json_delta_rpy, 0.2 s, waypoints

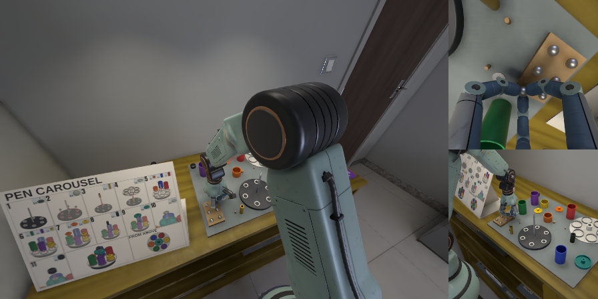R 423 67 43, 0 0 -100, 0 100 0, 10, tips 0 -13 132, 11 6 132, -11 6 132. Base. Camera 51 178 649, 72 -30 -62, -38 -93 0

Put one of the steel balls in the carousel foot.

{"arm": {"position": {"x": -14.2, "y": -32.0, "z": 30.0}, "grip": 0.00, "thumb": {"thumb_x": 0.0, "thumb_y": 8.3, "thumb_z": -5.6}, "index": {"index_x": -11.8, "index_y": -6.7, "index_z": -9.5}, "middle": {"middle_x": 12.5, "middle_y": -6.8, "middle_z": -9.6}}, "base": {"forward": -0.1, "left": 0.1, "turn_left": 0.0}}
